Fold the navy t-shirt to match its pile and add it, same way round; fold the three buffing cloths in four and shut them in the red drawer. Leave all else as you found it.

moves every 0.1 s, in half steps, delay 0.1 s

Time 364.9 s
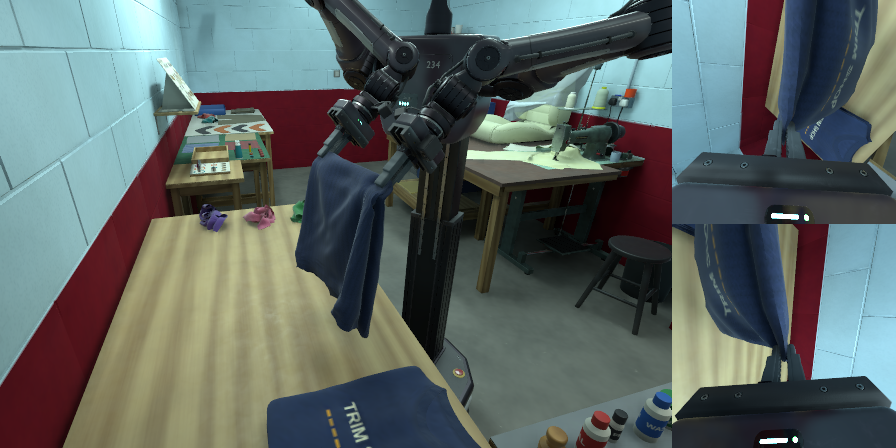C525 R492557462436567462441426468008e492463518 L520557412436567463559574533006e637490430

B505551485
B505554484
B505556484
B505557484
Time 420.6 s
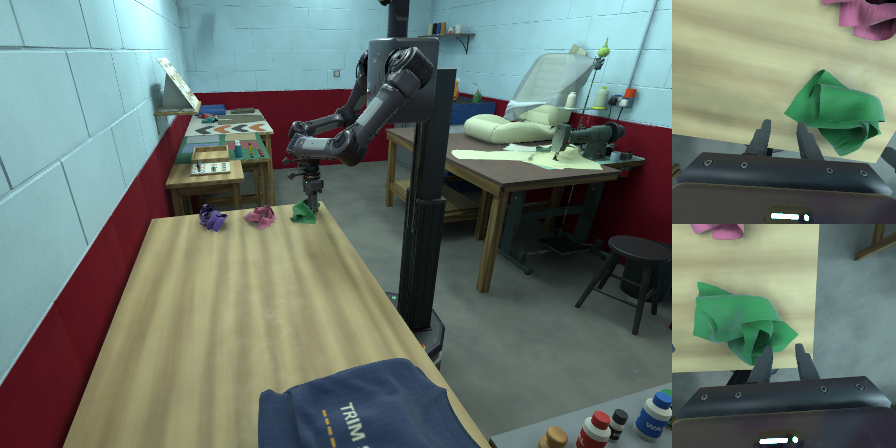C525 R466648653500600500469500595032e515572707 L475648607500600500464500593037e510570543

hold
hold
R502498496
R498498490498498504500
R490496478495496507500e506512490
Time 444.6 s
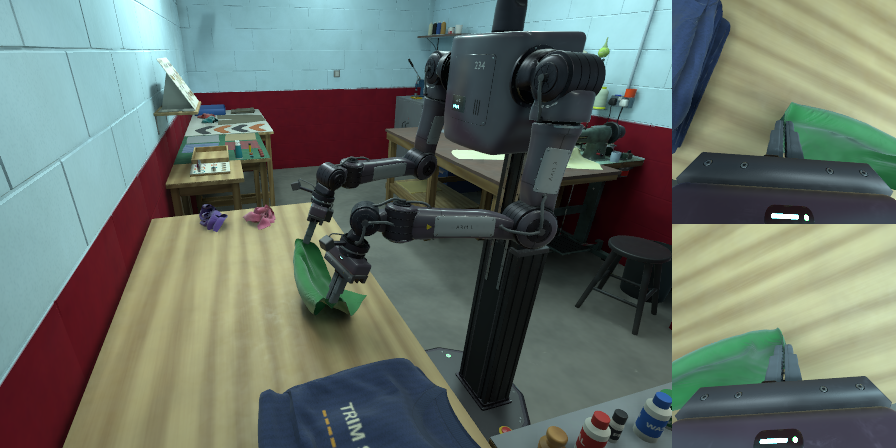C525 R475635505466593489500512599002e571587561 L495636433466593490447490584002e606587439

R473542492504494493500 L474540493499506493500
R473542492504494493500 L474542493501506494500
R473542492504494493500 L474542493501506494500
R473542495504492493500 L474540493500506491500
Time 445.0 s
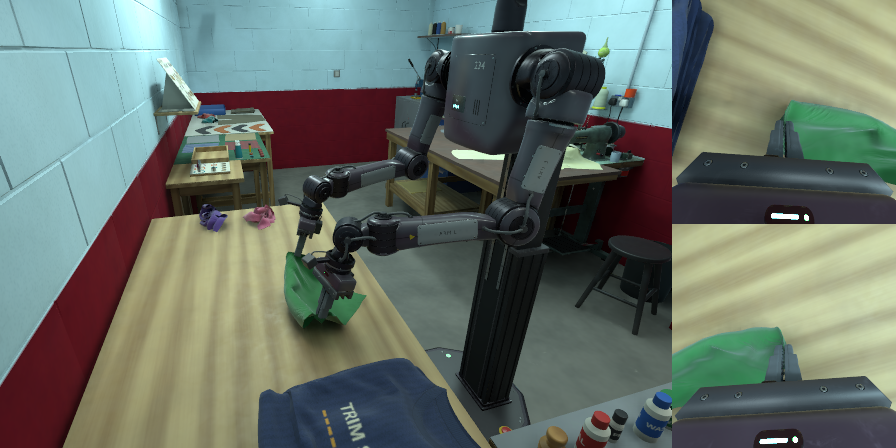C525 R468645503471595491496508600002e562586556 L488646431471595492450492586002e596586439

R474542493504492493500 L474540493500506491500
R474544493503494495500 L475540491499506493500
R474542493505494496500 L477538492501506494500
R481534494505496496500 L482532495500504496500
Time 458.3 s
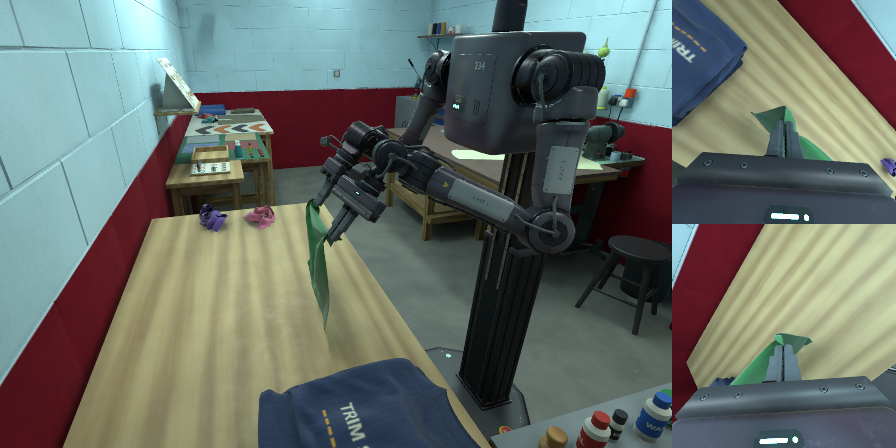C525 R485595493444581484536542583001e561583574 L496593436442579482431464563002e609585428

R489450508503488515500 L513458509500494512500
R493466505501492510500 L508472507500496509500
R496480503501496507500 L506482506500498504500
R499488502
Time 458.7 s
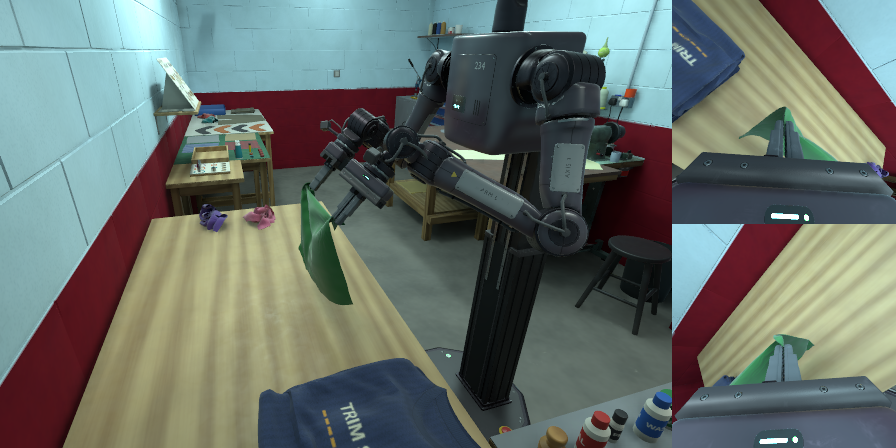C525 R482586494437575481525544586001e558581577 L498585438436574480432459561002e609582419

L502496501
hold
hold
hold
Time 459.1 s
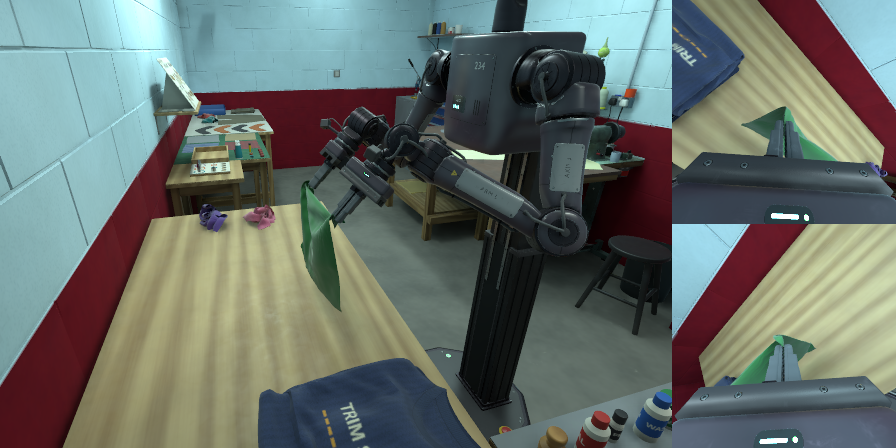C525 R482585495436574481525544586001e558581577 L498584438436574480432459561002e609582419

hold
R503500499
hold
hold
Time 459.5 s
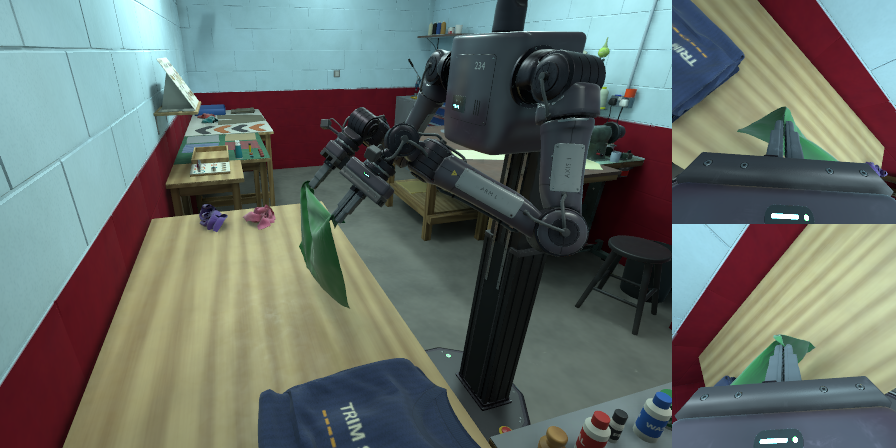C525 R482585494436574481525544586001e557581578 L498584438436574480432459561002e609582419

hold
hold
hold
hold
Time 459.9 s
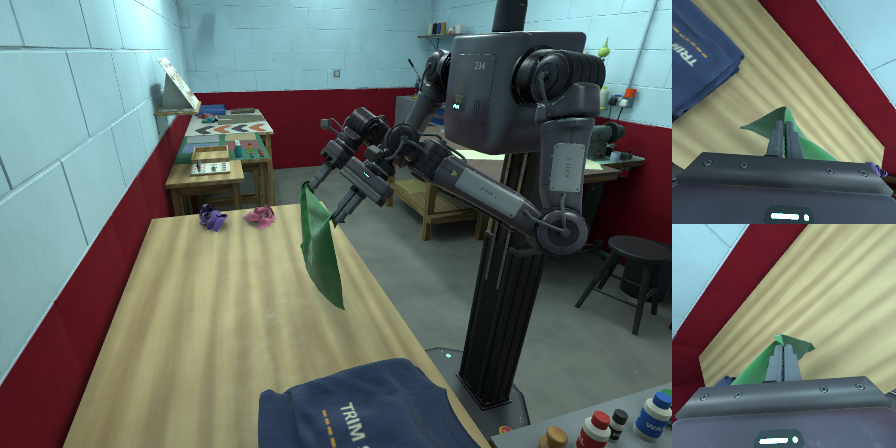C525 R482585494436574481525544586001e557581578 L498584438436574480432459561002e609582419

hold
hold
hold
hold
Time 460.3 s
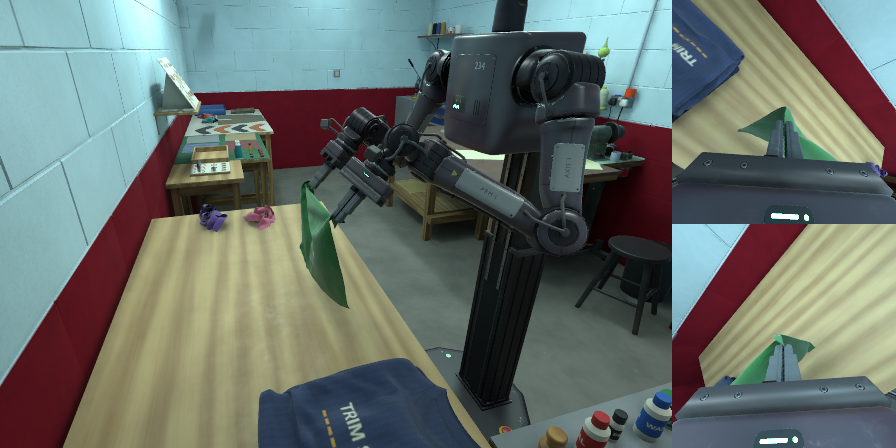C525 R482585494436574481525544586001e557581578 L498584438436574480432459561002e609582419

hold
hold
hold
hold
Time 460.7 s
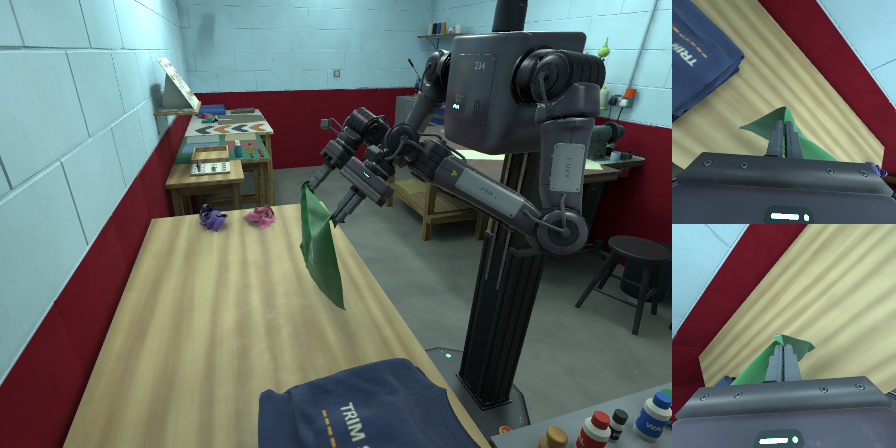C525 R482585494436574481525544586001e557581578 L498584438436574480432459561002e609582419

R506498501 L508498502
R513500505501498498500 L513498505
R523500508 L522500505501500498500
R532500508502500496500 L532502508502500496500
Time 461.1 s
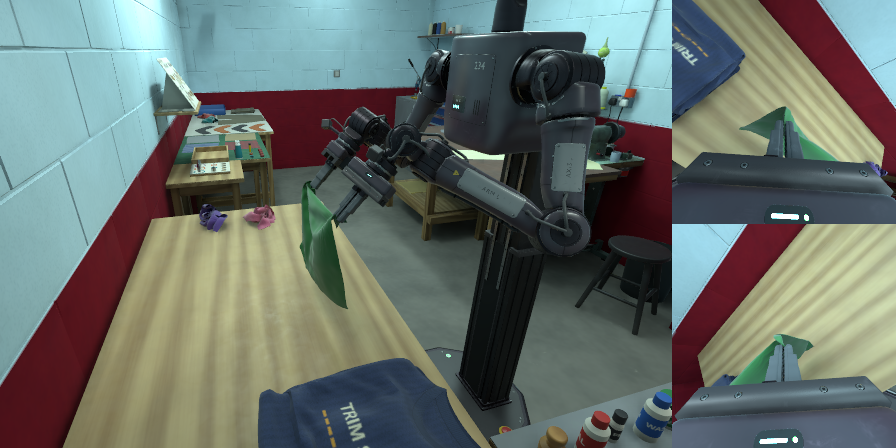C525 R484585495437575481525543587001e558581578 L500584438436575480432459561002e610582418

R541502513501500494500e520506504 L542506511503498495500
R546506516502500492500e529508505 L548506512504498493500
R547508514502500492500 L548510513504500493500
R545510513502500492500 L545514513502500492500
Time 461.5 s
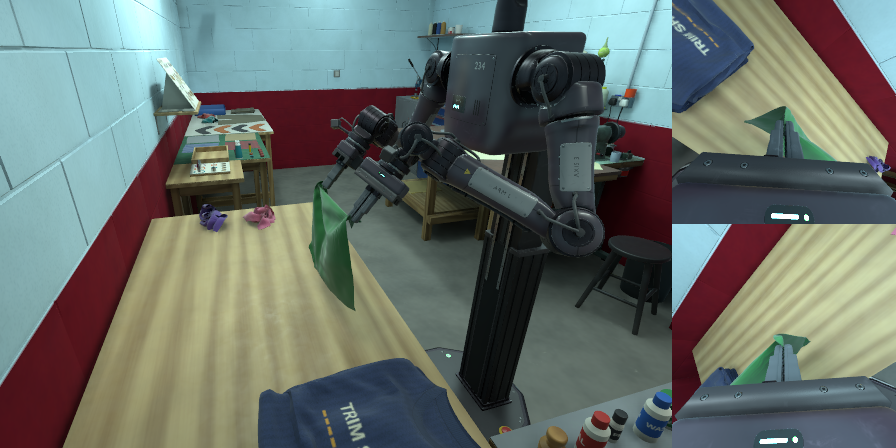C525 R492586498441578482527541587001e562582580 L509586441440578481430460559002e615581416

R543516512502500492500 L543516512503500490500
R541520513503500490500 L542520511503500490500e527502508
R541528513504500489500 L542530514504500489500
R539536512504500489500 L541536513504500489500
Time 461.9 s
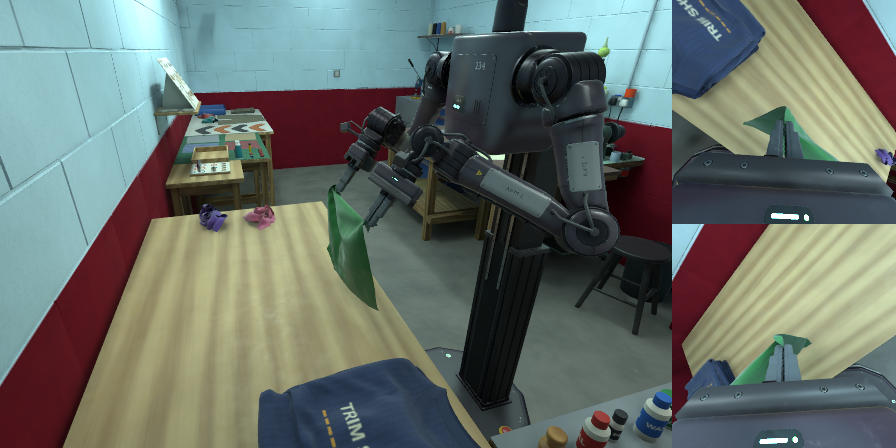C525 R501590500446583483529537588001e567582583 L518590443446582483428464559002e621581416

R529538509503500490500 L531538510503498490500
R516536504502500492500 L518536505502498492500
R495532497 L496532498503498495500
R476528494499502497500 L478528495
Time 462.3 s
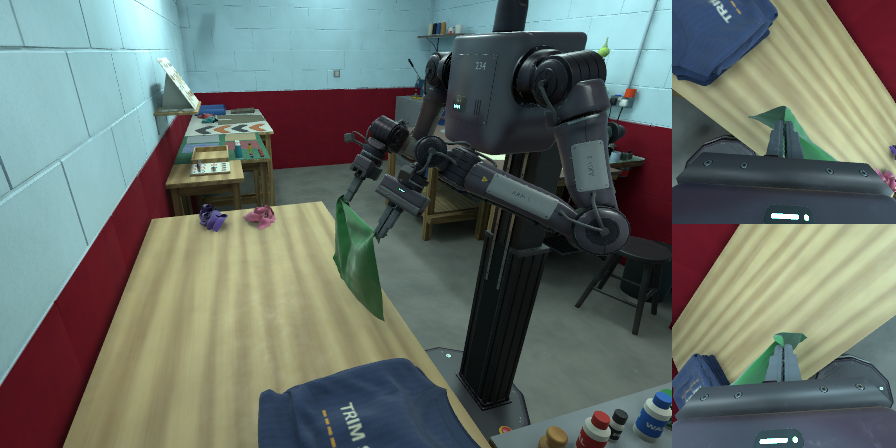C525 R506599502452586485532533589001e572582585 L523598445452586485425468558002e626580416

R462524491 L463524489502498501500
R455522487497502501500 L455522487502496501500
R455522487497502501500 L455522487
R458524489500504500500 L457522488
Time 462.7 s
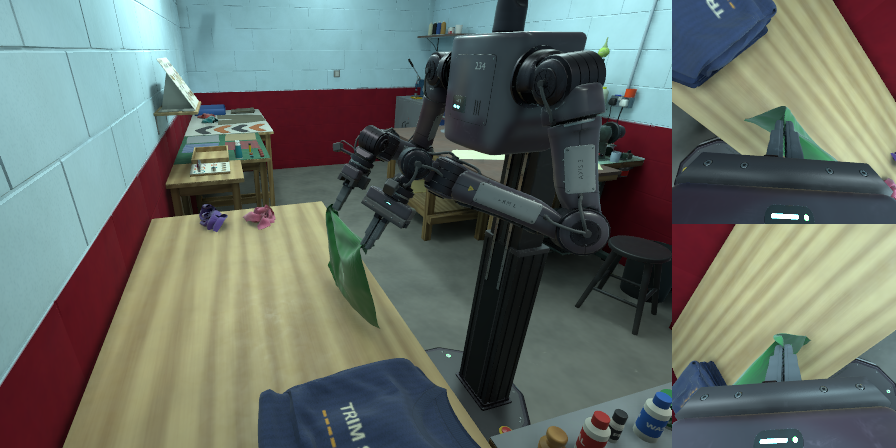C525 R497604499453587484534534588001e573584579 L514604442452587485423467556002e623584424

R463524489500504500500 L461524488502496501500
R465524490498502499500 L465524490
R465526490499502497500 L466526491503496499500
R466526491499504497500 L466526491
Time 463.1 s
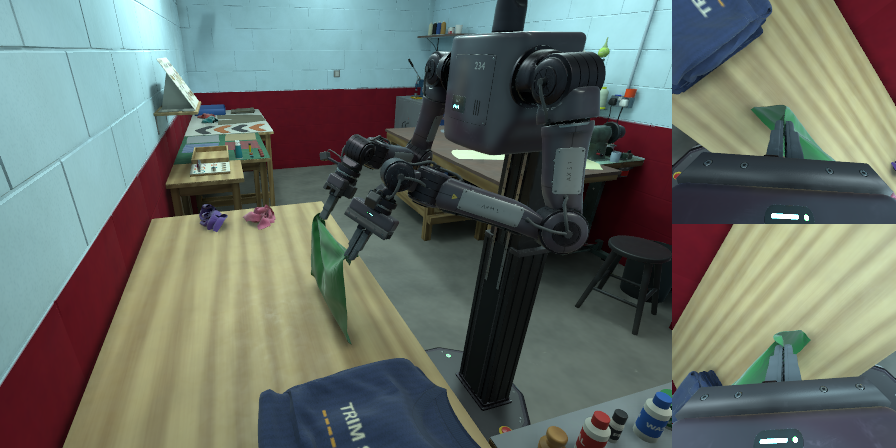C525 R488610496453587485536534587001e570586573 L505610439453587485422467554002e617586430

R465526490 L465526490501496498500
R466526491499502497500 L465526490501496498500
R466526491499502497500 L466526491504498497500
R468528492499502497500 L468528492504498497500
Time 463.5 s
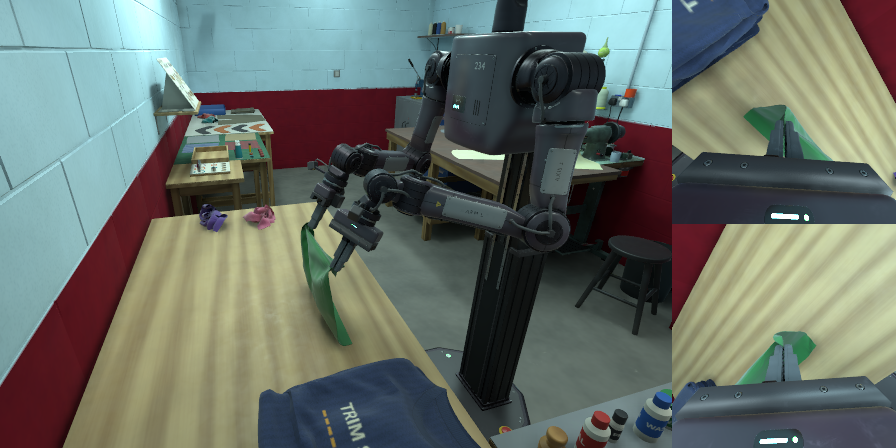C525 R480617494455588486539534586001e568586566 L497616437455588485420468551002e610587435

R470528493500502496500 L470530493502498496500
R471530491501500494500 L471530491501500494500
R471530491502500492500 L471530491502500492500
R471532491504500493500 L471532491501500494500
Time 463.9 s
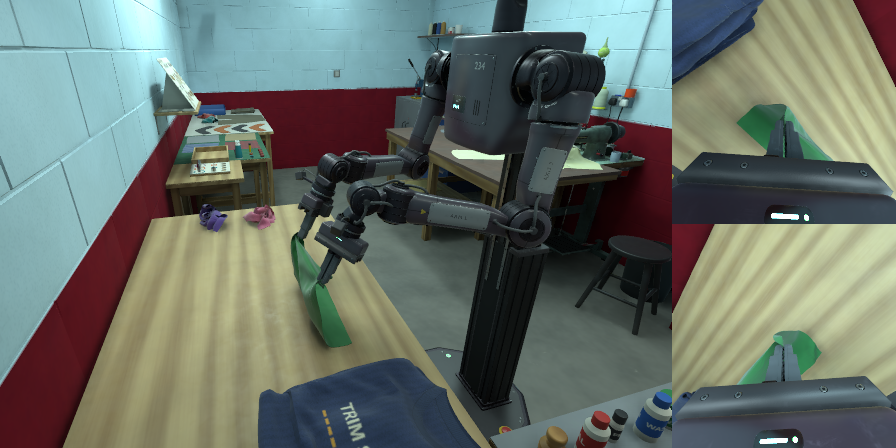C525 R473624492459590487541531586001e564586559 L489623435459590487419470550002e603587440

R470532493503500495500 L471532491503498495500
R472532494501500494500 L471532491504500493500
R472530494502500492500 L471530491502500492500
R471530491502500492500 L473530492502500492500
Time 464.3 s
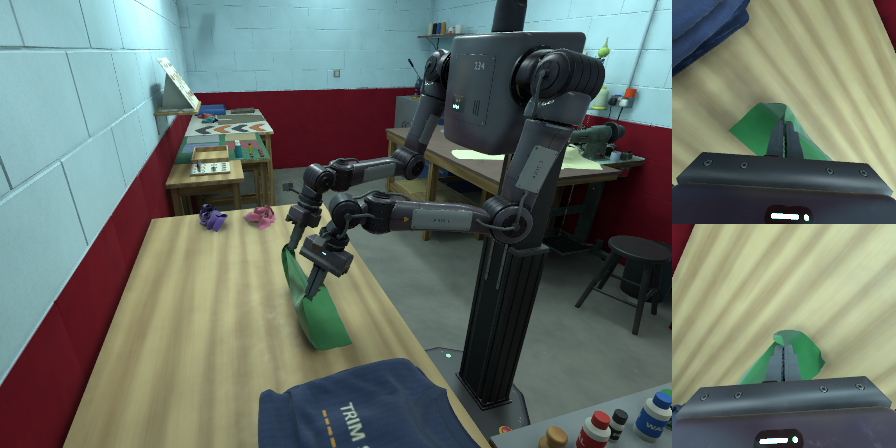C525 R466631490464593488543527586001e559585552 L482631433464592489417473550002e594586442

R471530491503500490500 L473530492503500490500
R474528493503500490500 L473528492503500490500
R478522495504500493500 L477522492502498492500
R483518498503500495500 L484518496501498494500
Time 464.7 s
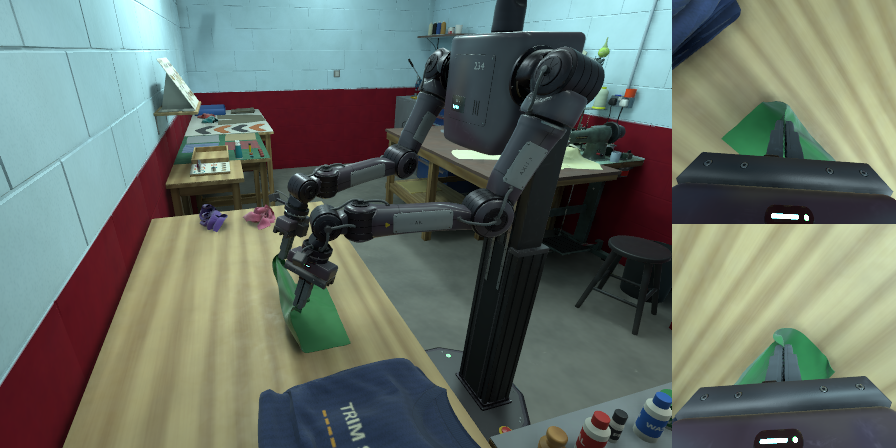C525 R459638488471595491545522587001e552581545 L475638431470595491416478549002e584582443

R490510497500500496500 L491510500500500496500
R496506498 L496504498
hold
L503500499
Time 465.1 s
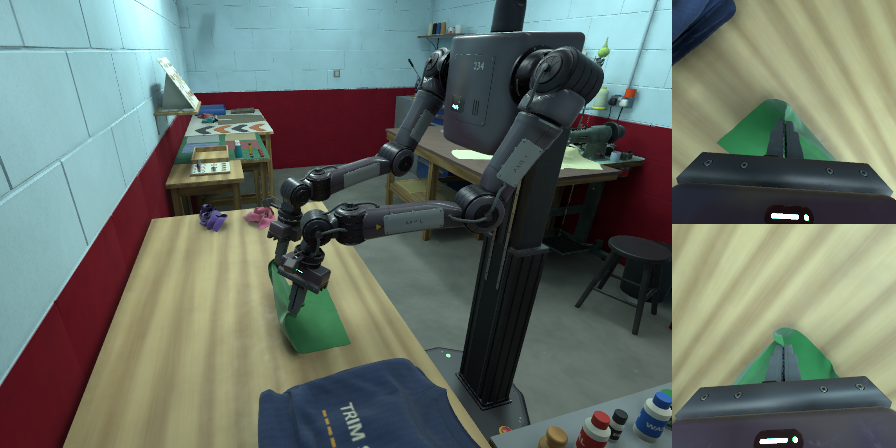C525 R457641487473596491545521587001e547578541 L473641430473596491415481549002e579580443

hold
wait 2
L502498501
R504498502503500499500
R505500503 L506500501501500498500
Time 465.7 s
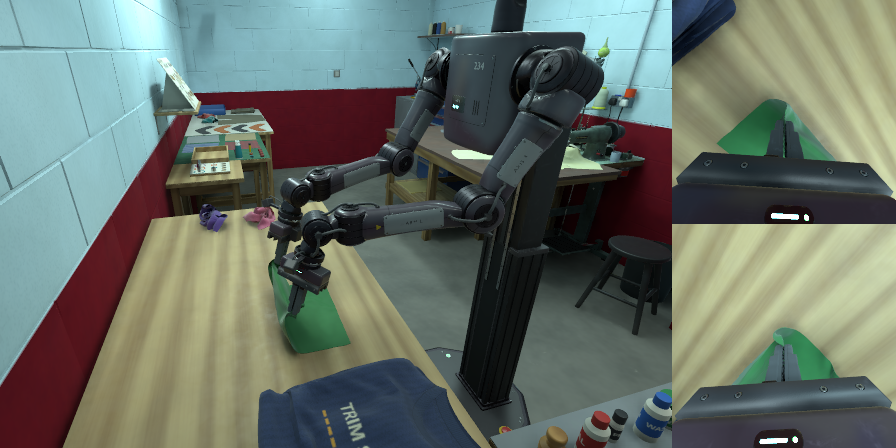C525 R457641487473596491545521587001e547578541 L473641430473596491415480549002e579580443

R509500505501500498500 L510502503
R516504504500500496500 L516504504502500496500
R522506505501500494500 L522506505501500494500
R527510508503502495500 L528510506502500492500
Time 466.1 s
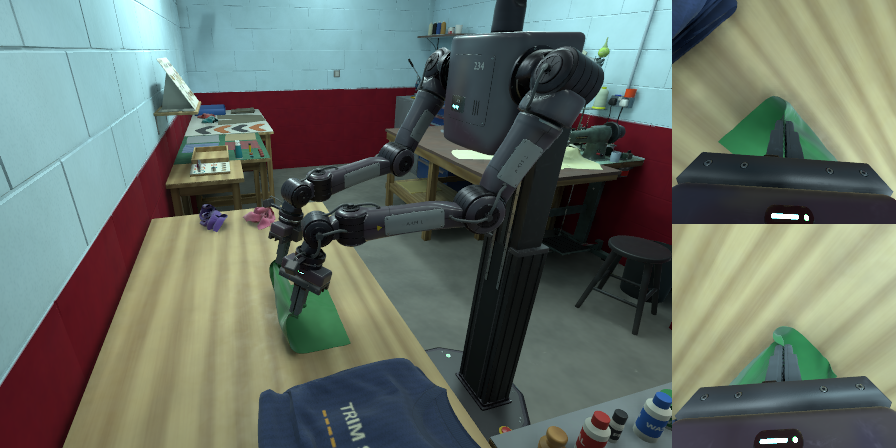C525 R458642488475597492545519587001e548578542 L475641431474596492415481549002e579580444

R531512510504502493500 L530512507502500492500
R534516509505500491500 L530516507502500492500
R530518507502500492500 L530518507502500492500
R527520508502500492500 L527520505502500492500
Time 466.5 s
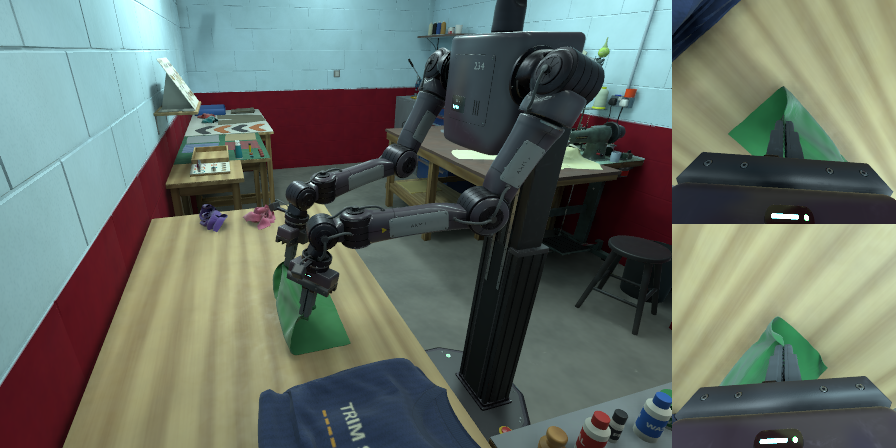C525 R464645489481598495547514587001e551580542 L480645432480598494414486549002e582581444

R529522509502500492500 L526522507502500492500
R527522508504500493500 L526524507502500492500
R526522507503500495500 L526524507502500492500
R527524508501500494500 L524524506502500492500
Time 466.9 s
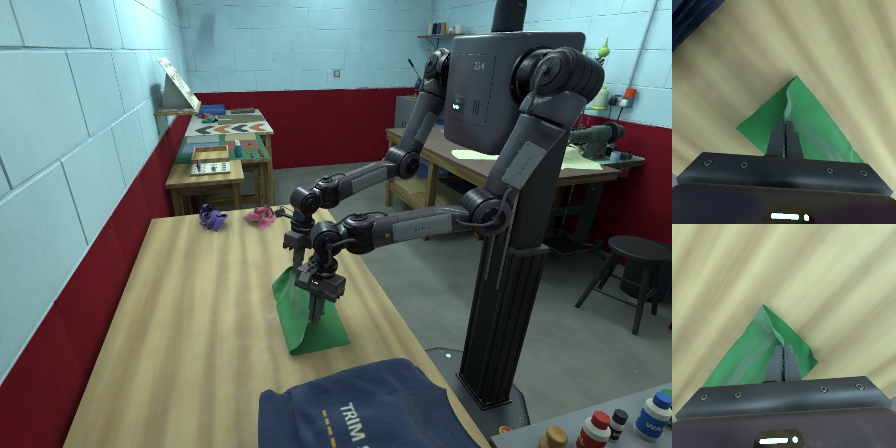C525 R470650491486599496547510587001e553581542 L486650433486599496413490549002e583582445

R527526508502500492500 L525524504502500492500
R526524507503500490500 L525522504502500492500
R526524507503500490500 L526522507502500492500
R526524507503500490500 L524524506503498490500
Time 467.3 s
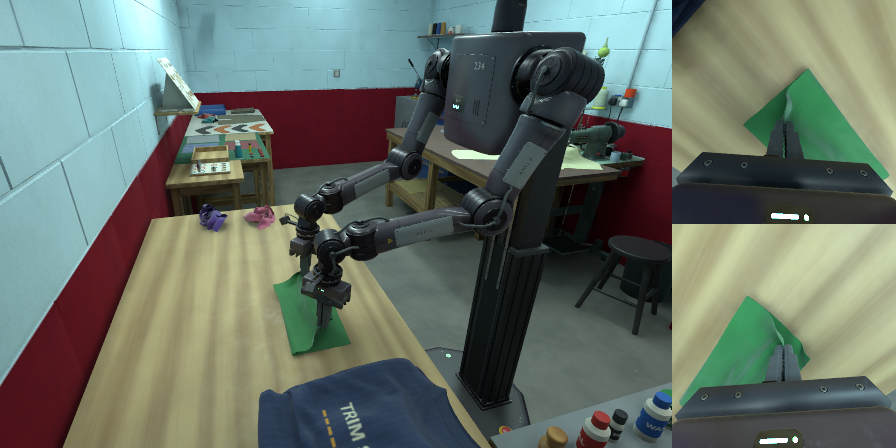C525 R476656492492600498548506588001e555581542 L491655435492600498413494549002e584583446

R526522507504500493500 L522522505503498490500
R521518507504500493500 L518518505502500492500
R517514507 L516514504
R511508504500500496500 L511508501501500498500
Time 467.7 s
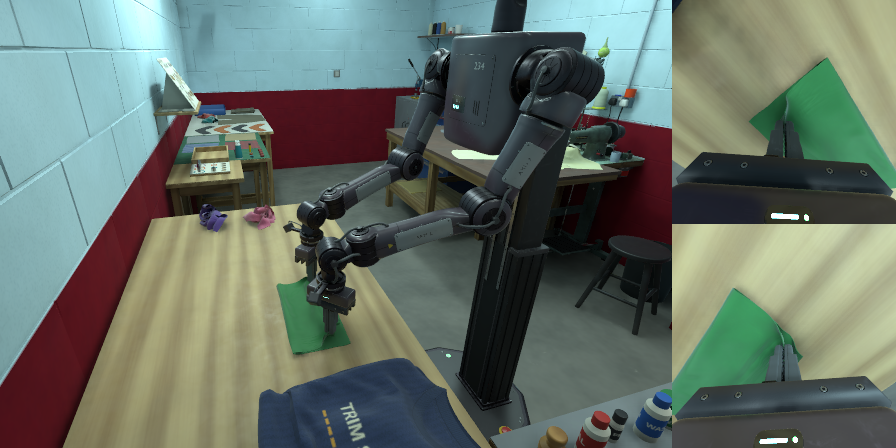C525 R480661494498600500548501588001e555582541 L495661436499600500412499548002e584582446

R507504504 L506504501501500498500
L504500502
hold
hold
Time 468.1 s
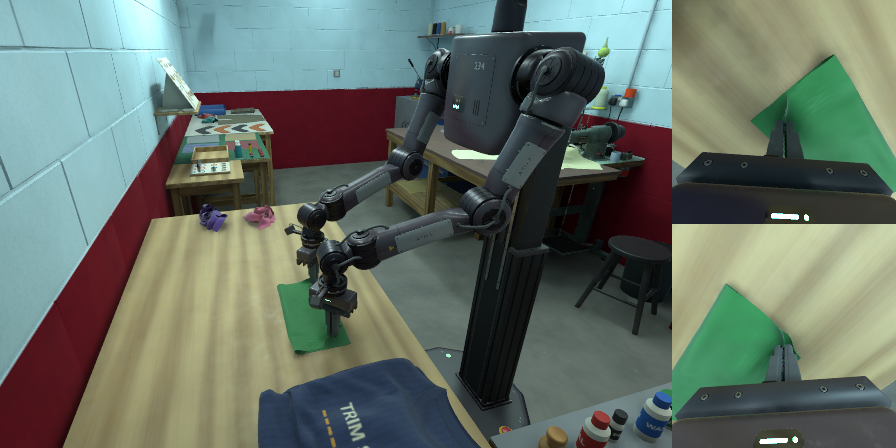C525 R482662494500600500548500588001e555581541 L496662436500600501412500548002e584582447

hold
hold
L503498499
hold
L503498499
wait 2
R508502502 L506502501
R512504502 L508504502498500499500
R514506503 L508504502
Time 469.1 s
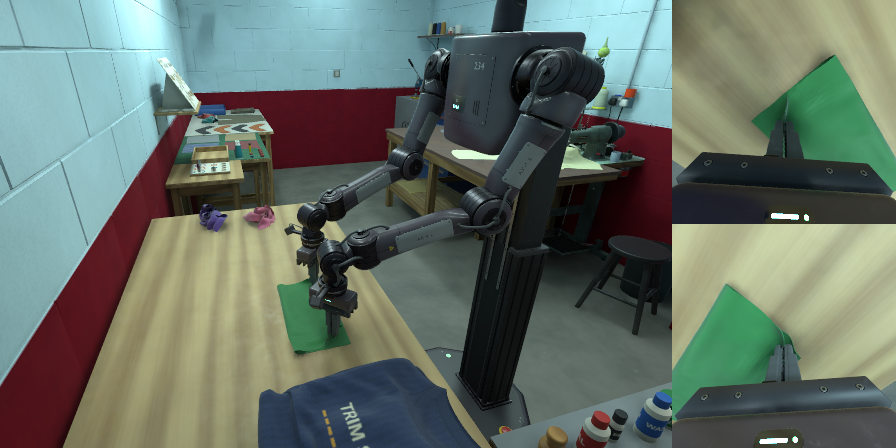C525 R482663494500600500548500588001e556582541 L497663436500600500412500548002e584582447

R511504504500502500532 L508504502500500500531
R509502505 L508502502
hold
R504498505 L506498501
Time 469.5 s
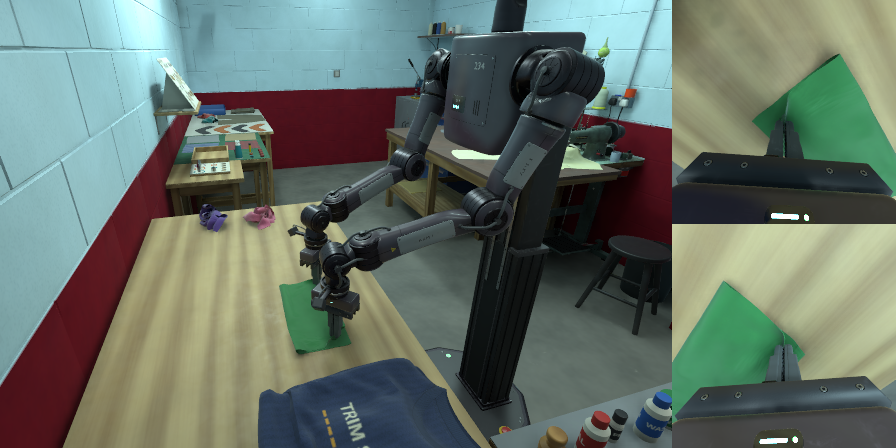C525 R484664495500600500549500587001e557583542 L498664436500600500412500548002e585583447

R504498505 L507498499
R506498506 L506498497
R505498507 L506498497
R503498506 L505498498
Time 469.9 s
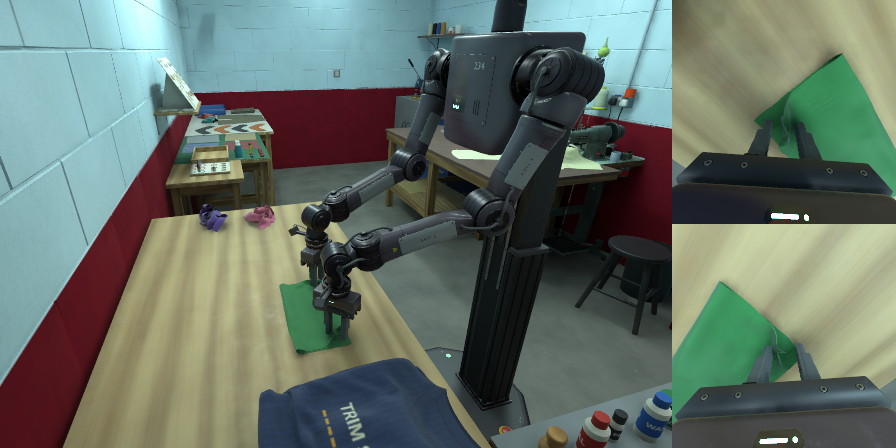C525 R485664495500600500549500587033e558583543 L499664436500600500412500548033e586583447

R503498504 L505496498
R503498504 L505496498
R504496505 L505498498
R504494505 L505496498
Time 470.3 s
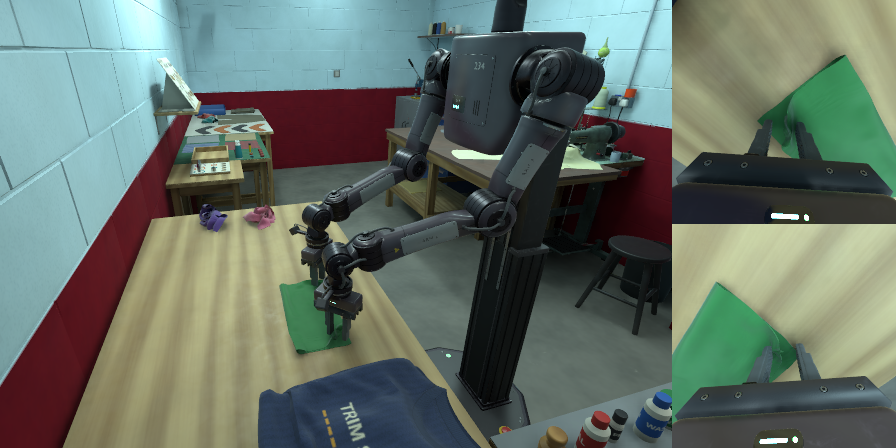C525 R485664496500600500549499587033e559583543 L500663435500600500412500548033e587584446

R503492504 L505492498
R503488504 L505486498
R504482505 L505482498
R504478505 L504478500
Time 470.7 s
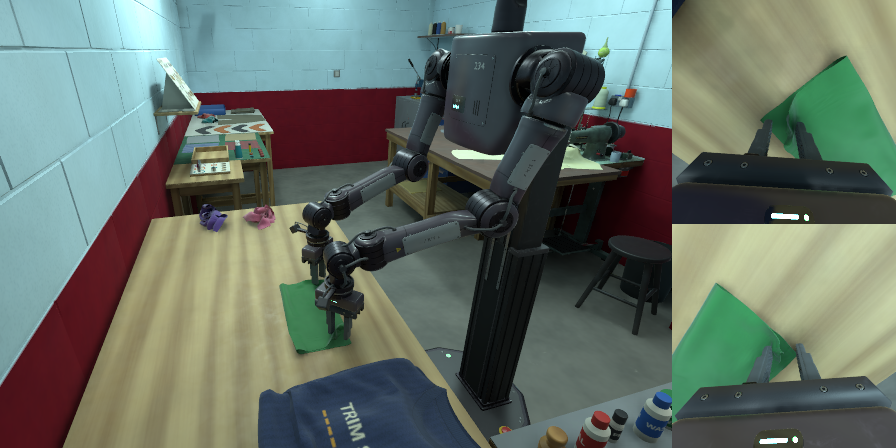C525 R485662497500600500549500587033e560584544 L501662435500600500412500548033e588584446

R503476504 L504474500
R502466501 L504466500
R502456501 L502458501
R502444501 L500446500
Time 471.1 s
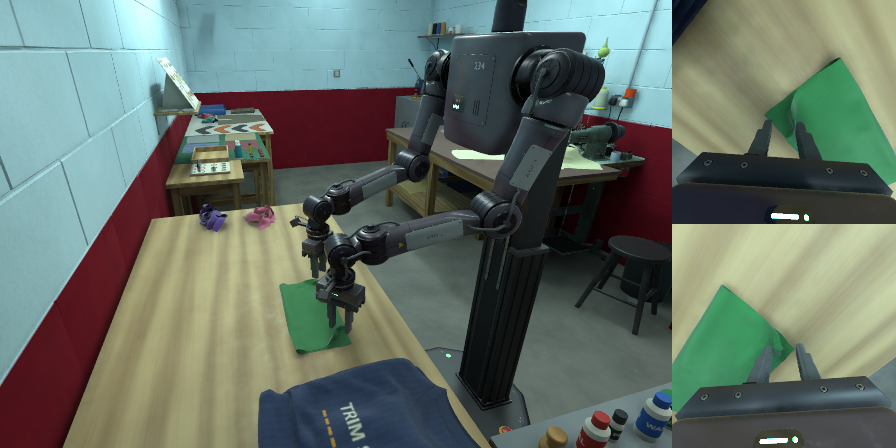C525 R486656498500600500549500587033e561584545 L501656435500600500412500548033e590585447

R502440501 L502440501
R503460499 L502460501
L502486501
R502498501
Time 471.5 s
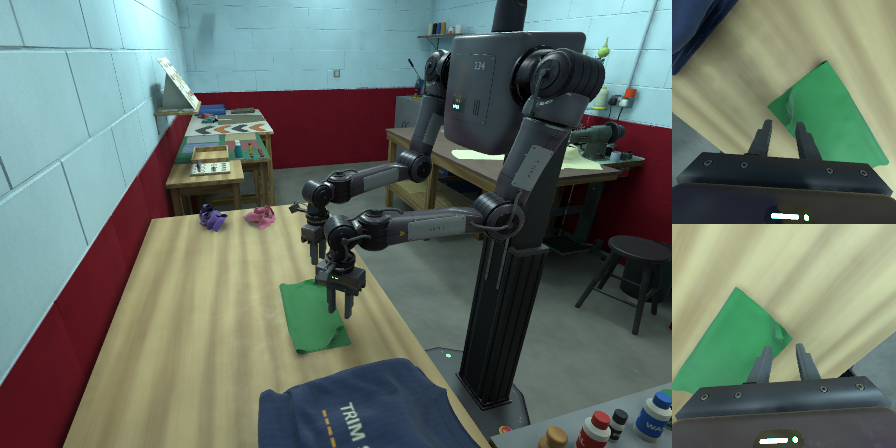C525 R486646498500600500549500587033e563585545 L501646435500600500412500548033e591585446

hold
hold
hold
R502498501500496500500
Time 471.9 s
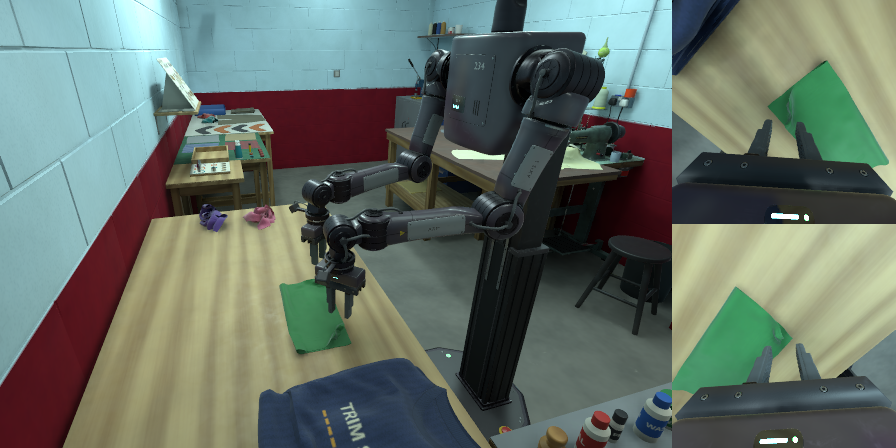C525 R486646498501600500549499587033e563585545 L501646435500600500412500548033e591585446

R499496502500492500500 L502496505500502500500
R495494502499484502500 L500494509500506500500
R493494505499478502500 L498492512500510500500
R490492506500472500500 L498490517500512500500
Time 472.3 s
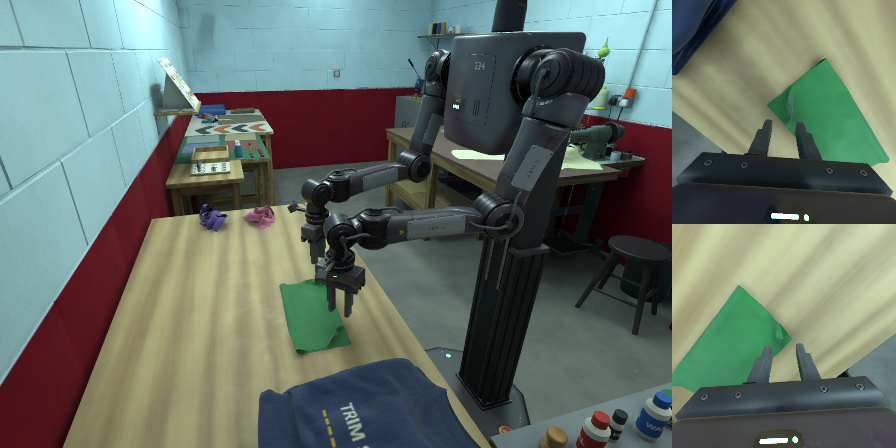C525 R485645498500600500543500590033e562585545 L501645436500600500414500550033e591585446

R490488506500466500497 L498488520500514500497
R488488505500464500500 L498488520500514500500
R487488507500464500500 L497490521500514500500
R487488507500464500500 L497490521500514500500
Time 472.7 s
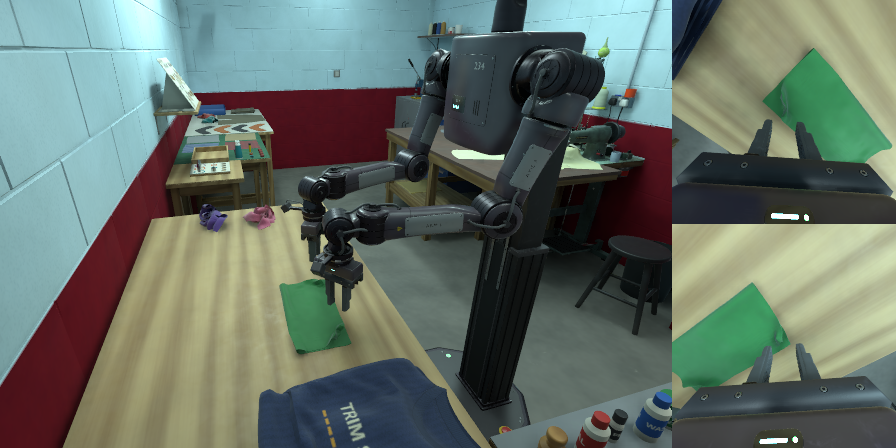C525 R482643499500600500520500598033e560584545 L500643439500600500419500559030e590585447

R490490506500464500500 L498488520500514500500
R490490506500464500500 L497488521499514502500
R488488505499464502500 L497488521499514502500
R487488507499464502500 L498488520500514500500
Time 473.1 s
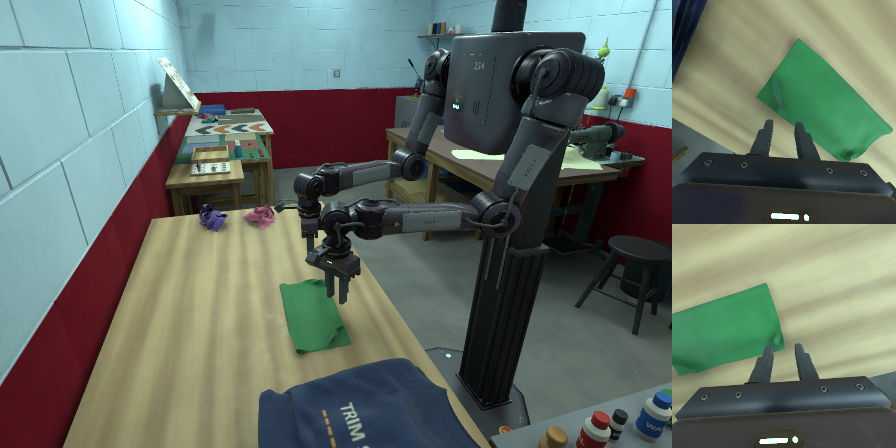C525 R479641500500600500492500600030e558583544 L499641444500600500426500567030e590585448

R489488508500466500500e472488496 L498488520500514500500
R491490504500470500500e472488496 L499490518500512500500
R491492504500476500500e481490497 L499492515500510500500
R496494503500482500500 L500494509500508500500
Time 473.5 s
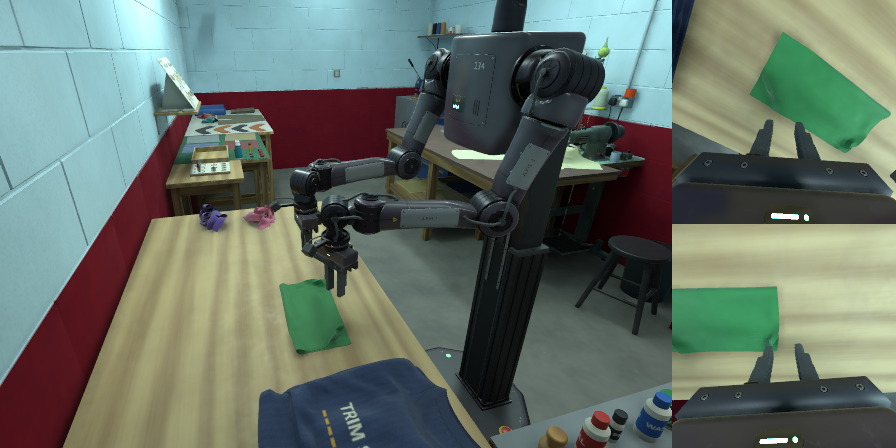C525 R476639501499600500466500594030e554582544 L498639448500600499433500574030e589584448

R499494502500490500500 L502496505
hold
hold
hold
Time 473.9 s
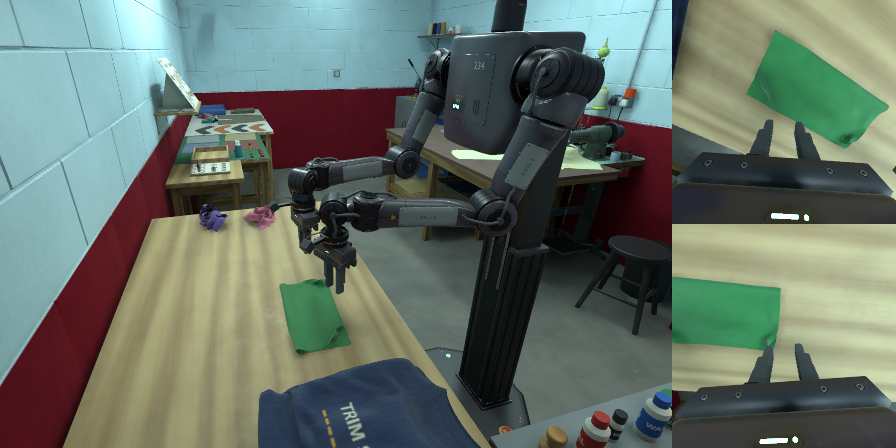C525 R475638501500600500458500591030e553581544 L498638450500600499436500577030e589584449

B501498500
R502498501 B503493498
B505486496
L500500504500502500500 B508479494
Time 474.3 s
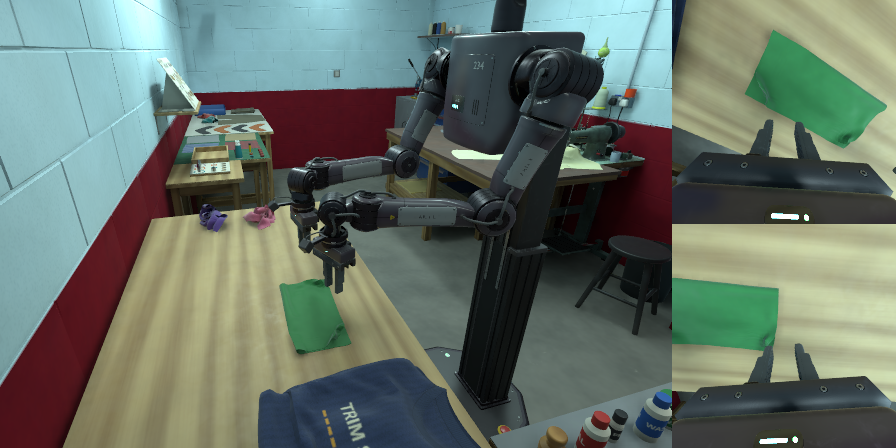C525 R474638503500600500459500591030e552581545 L496638451500600500436500577030e588584450

B510471492
B513464490
B515459489
B517454488
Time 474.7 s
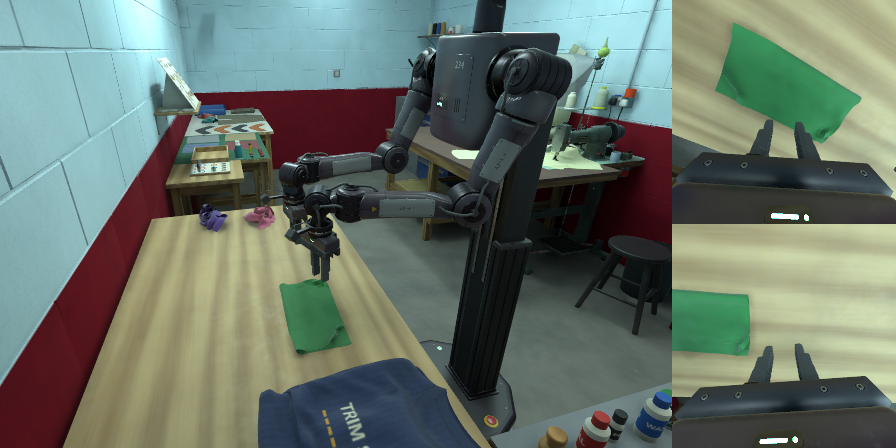C525 R465638519500600500461500592030e546581557 L486638466500600500439500579030e579584461

B518449486
B520445485
B521441484
B522438483
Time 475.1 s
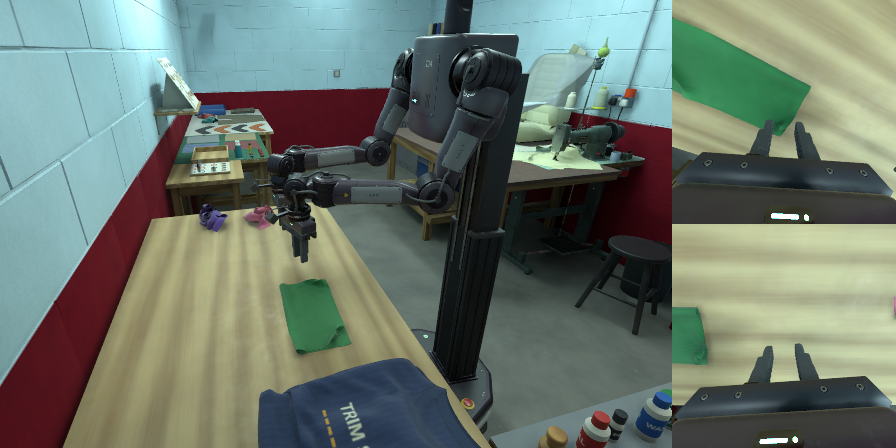C525 R452638545500600500465500594030e534581579 L471638492500600500442500582030e564584482

B523436482
B523436482
B523436482
B523437483
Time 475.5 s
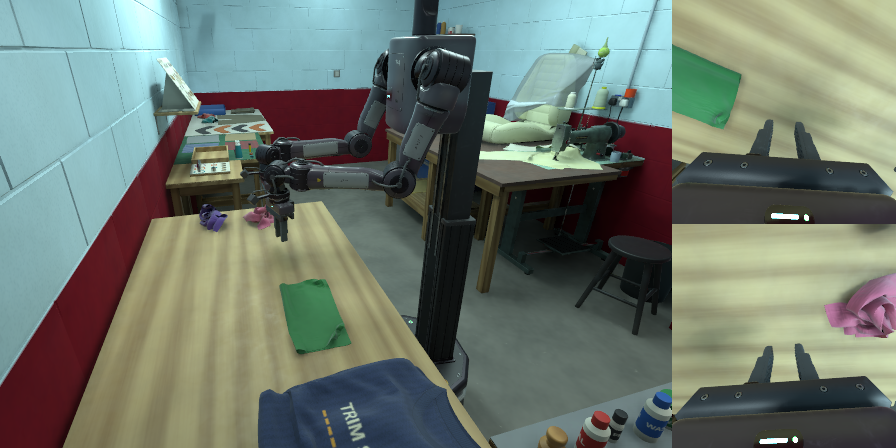C525 R437638579500600500470500595030e521581607 L452638525500600500447500585030e545584509

B523438483
B521440484
B520443484
B519447485
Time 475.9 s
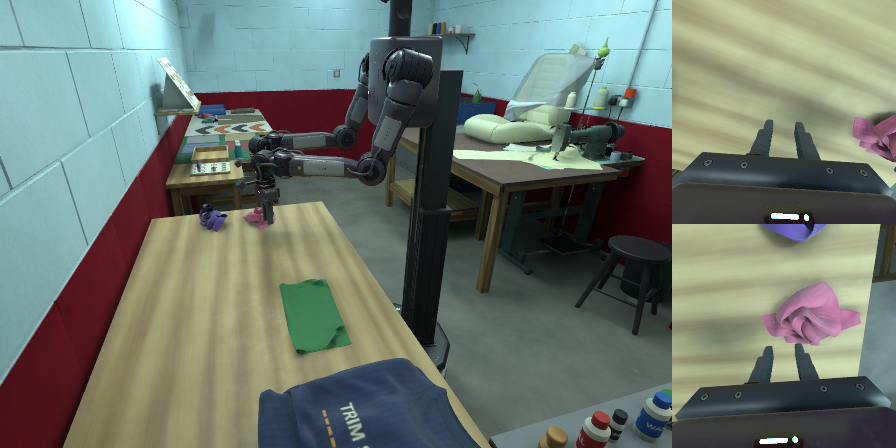C525 R424638612500600500475500597030e510581636 L437638557500600500451500587030e529584536

B517453487
B515458489
L504498495 B513464490
B511470492
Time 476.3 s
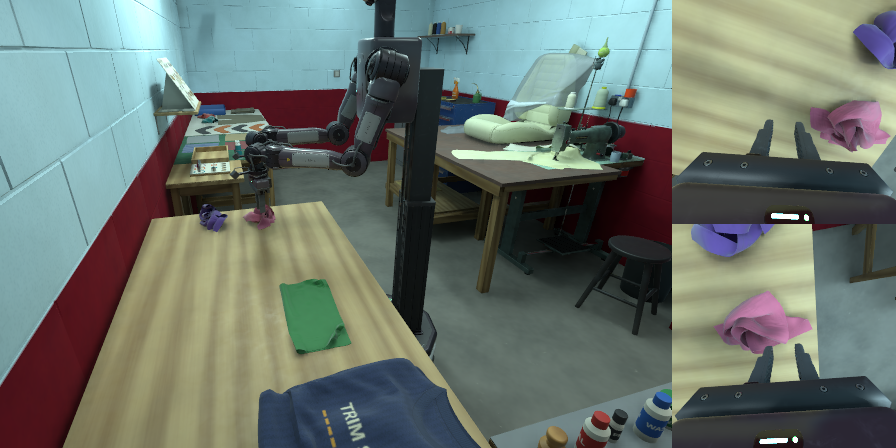C525 R416638637500600499479500598030e502581659 L427638582500600499455501589030e517584559

B509477494
B506484496
B503491497
hold
